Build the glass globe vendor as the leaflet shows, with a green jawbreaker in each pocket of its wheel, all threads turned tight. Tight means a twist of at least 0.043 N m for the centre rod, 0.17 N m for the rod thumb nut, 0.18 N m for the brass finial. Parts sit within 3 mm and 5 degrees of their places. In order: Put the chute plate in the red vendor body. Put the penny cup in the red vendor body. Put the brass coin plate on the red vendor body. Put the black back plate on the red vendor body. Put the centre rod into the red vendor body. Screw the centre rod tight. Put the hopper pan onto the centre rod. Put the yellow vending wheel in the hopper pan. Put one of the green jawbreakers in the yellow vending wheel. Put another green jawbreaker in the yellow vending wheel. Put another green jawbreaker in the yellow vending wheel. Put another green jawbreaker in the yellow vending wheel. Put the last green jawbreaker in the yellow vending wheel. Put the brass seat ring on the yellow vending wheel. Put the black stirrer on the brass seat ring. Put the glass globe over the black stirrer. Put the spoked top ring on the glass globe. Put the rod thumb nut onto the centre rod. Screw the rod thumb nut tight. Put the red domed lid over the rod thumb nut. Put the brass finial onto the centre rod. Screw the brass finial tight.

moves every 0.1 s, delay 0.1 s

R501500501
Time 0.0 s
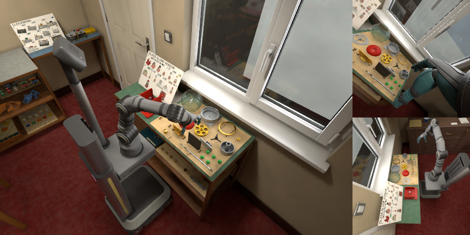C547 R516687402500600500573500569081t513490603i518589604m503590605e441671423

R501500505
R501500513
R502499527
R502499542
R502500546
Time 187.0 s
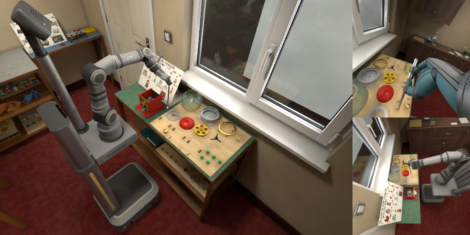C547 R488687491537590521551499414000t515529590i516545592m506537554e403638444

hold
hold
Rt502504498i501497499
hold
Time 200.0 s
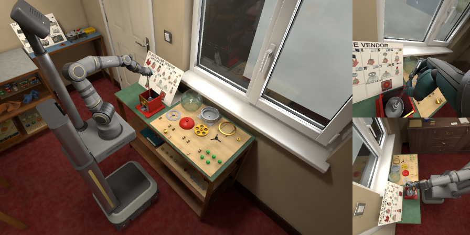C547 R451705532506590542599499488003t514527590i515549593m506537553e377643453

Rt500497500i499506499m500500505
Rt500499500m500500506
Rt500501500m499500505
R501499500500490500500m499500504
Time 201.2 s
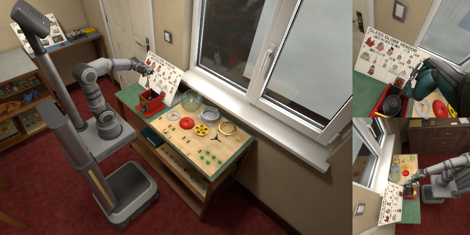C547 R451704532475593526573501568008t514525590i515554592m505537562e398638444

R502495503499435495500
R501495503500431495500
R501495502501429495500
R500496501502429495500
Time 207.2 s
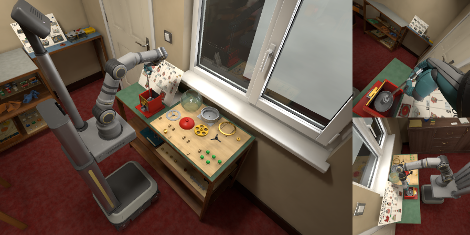C547 R451702533481598490453500588000t514529589i519544591m505537559e417643460

R501498496501577500500t502508497
R500498496501573500500t503508497m500500497
R500499497502569500500t504509496i497492495
R500499498502564499500
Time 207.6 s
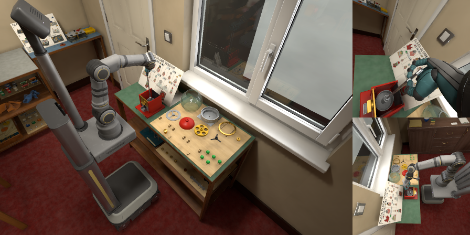C547 R451702532479598505533502594000t513530589i521543591m505537556e402638447

R500499499502559499500t504508497m500500498
R500499498501556499500
R499499499501556499500
R499499499500557499500m500501499
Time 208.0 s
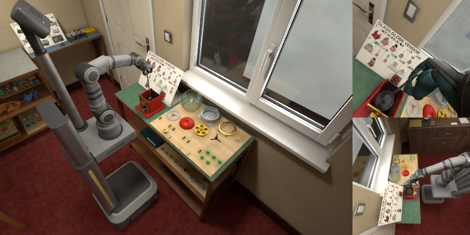C547 R451702532487598517583502555000t515530590i515546592m505537554e394638444

R499500499500561498500
R498500500500567497500
R498499500501573497500
R498499501501577497500
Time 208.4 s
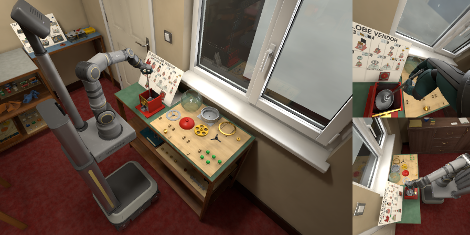C547 R451702532502598520598502481000t516530590i515546592m505538553e402639451

R498499501500569497500
R499499501499548497500
hold
hold
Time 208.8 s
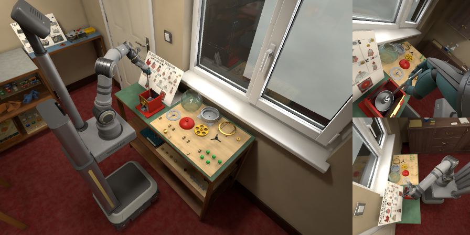C547 R451702532515598515571500429000t515530590i515546593m505538553e415644464

hold
hold
hold
Rt501505498i502493496
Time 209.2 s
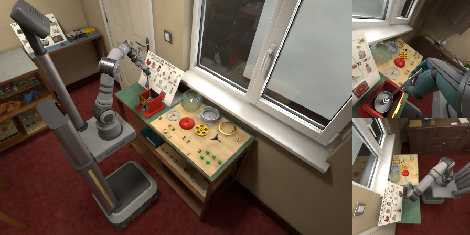C547 R451702532516598514568499427000t515530590i515546593m505538553e415644465

Rt500501500i500499500
Rt500499500i500501500
Rt500498500i499502500
Rt500497499i499502499
Rt500497500i499502500
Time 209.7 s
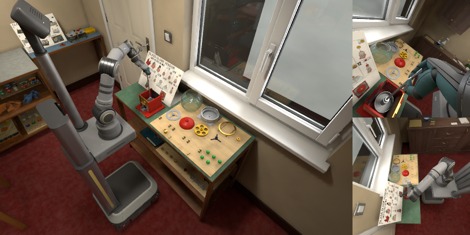C547 R451702532516598514568499427002t515529591i515548593m505538553e415644466

Rt500495500i499508499m500499503
Rt499497501i499507499m500499506
Rt500499500i500504499m500499506
Rm500500505
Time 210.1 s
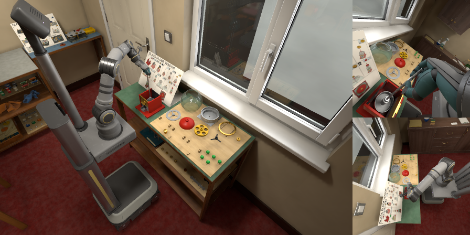C547 R451702532516598514568499427009t515525591i514555592m505537558e415644466

R501500499501491500500i500499500m500500504
R502500499501470501500
R502499499500448501500
R502499498500433500500
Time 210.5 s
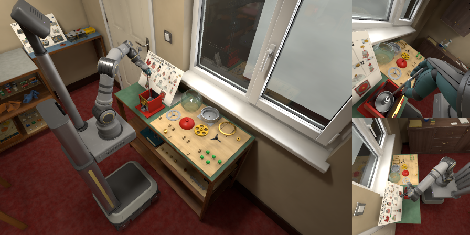C547 R451702532513598517580500440008t515525590i514554592m505536562e411641459

R502500499500428500500
R502499499501430499500
R503498500501435499500
R505496500502440498500
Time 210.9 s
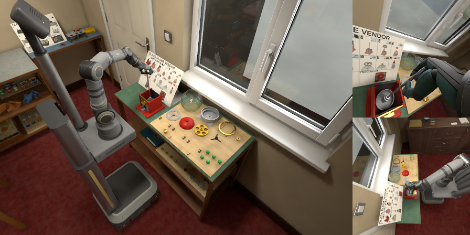C547 R450703532496598520599502511008t515525590i515554592m505536562e395638447

R505496501503443498500
R505497501503445499500
R505498501502444499500
R504498502502442500500
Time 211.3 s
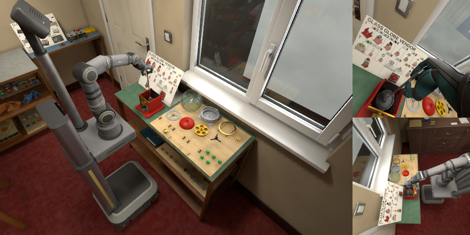C547 R451702532485598514574501568008t515525590i515554592m505536562e397638444

R503498503502438500500
R501498504502432501500
R501498504502427501500
R500499504502423501500
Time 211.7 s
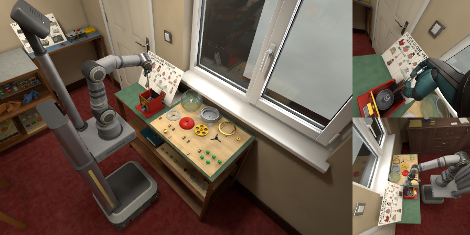C547 R451702532479598501515502599008t515525590i515554592m505536562e408639452

R500500503502422502500t500503500i501495500
R499500501501421502500t500504500
R499500500500431502500i501494500
R500500499500453502500t499498500i500494500
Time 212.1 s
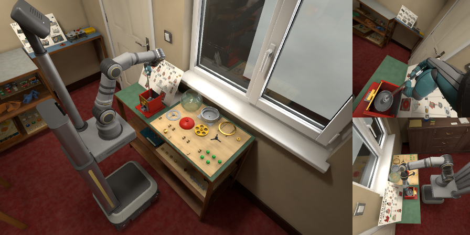C547 R451702533486598485429500570003t515528591i515549592m505536562e424648467

R500500499499475501500i500494500
Ri501495499
R501500499500505500500t500502499i500498498
R502500499500529500500t501506498i501496496m500500498
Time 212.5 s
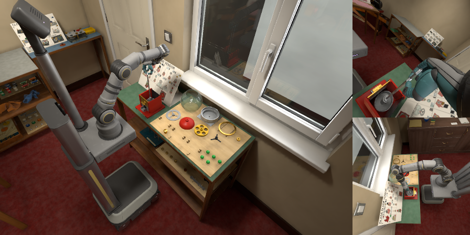C547 R451702533489598482416500554003t514525591i516545593m505536562e428652471

R502500498500552500500t501509496i501493495m500500497
R502499497500568500500
R502499496501575501500t501508497i502492496m500500497
R502499496501578501500
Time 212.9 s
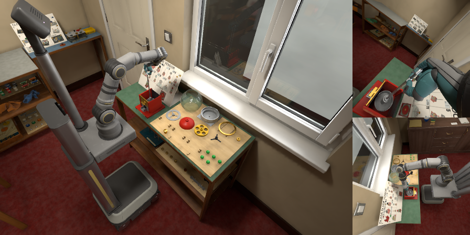C547 R451702533481598490454501589000t514529589i516544591m506537559e417643460

R501499496501577501500t502509497m500500497
R500499496501573500500i502491495
R499499496501569500500
R499499497502563499500t502508496m500500498
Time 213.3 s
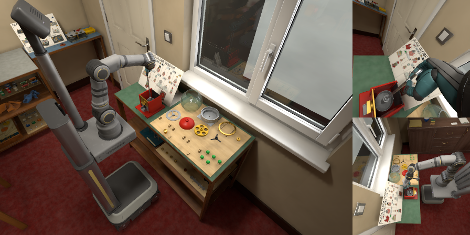C547 R451702532480598508543502590000t514529590i516544592m506537556e402638447

R498499498502559499500
R497500499502556499500
R497500500501556499500m500501498
R497500500500557499500
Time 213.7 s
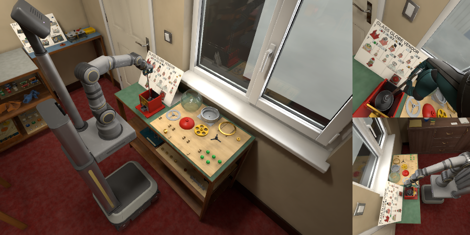C547 R452702532487598517584502554000t514529590i516545592m506537555e394638444

R497500501500562498500
R497500501500568498500
R497499502501573497500t501504498i501494497
R498499503501576497500t500501500i500499500
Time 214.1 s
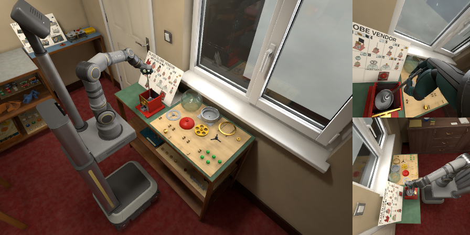C547 R451702531502598520598502479000t514530590i516545592m506538553e402639452

R498499503500567496500t500499500i500501500e556522553
R499500502499546497500t501498500i500501500
Rt501497500i500501499
Rt500497500i500502499
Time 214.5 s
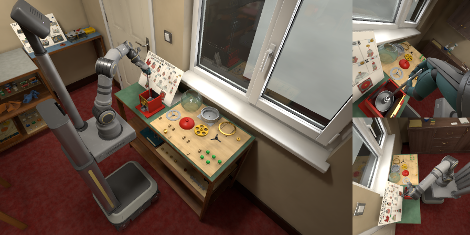C547 R451702532515598515572500431002t514528590i515547592m506538553e416644465

R500500500500493500500t500495500i499508499m500499503
R501499500500468500500t500498500i499508499m500499506
R502499499501446500500i499505500m500499506
R502499498500431500500i500501500m500500505
